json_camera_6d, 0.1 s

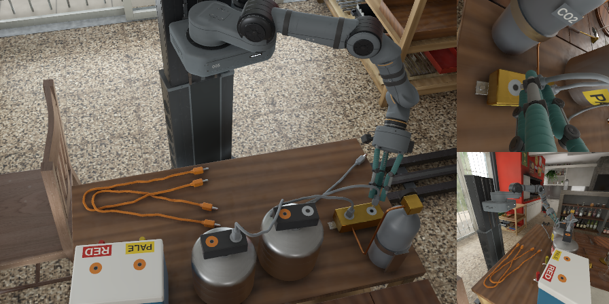R 435 127 1401, -25 97 1, -18 -3 -98, 21. Base. Camera 1265, 1 -63 -77
{"arm": {"position": [0.435, 0.127, 1.401], "rotation": [0.952, 0.244, -0.184, -0.181, -0.034, -0.983], "gripper": 0.021}, "base": [0.000, 0.000, 0.000]}

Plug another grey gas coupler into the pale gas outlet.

{"arm": {"position": [0.435, 0.129, 1.403], "rotation": [0.952, 0.244, -0.183, -0.180, -0.035, -0.983], "gripper": 0.000}, "base": [0.000, 0.000, 0.000]}
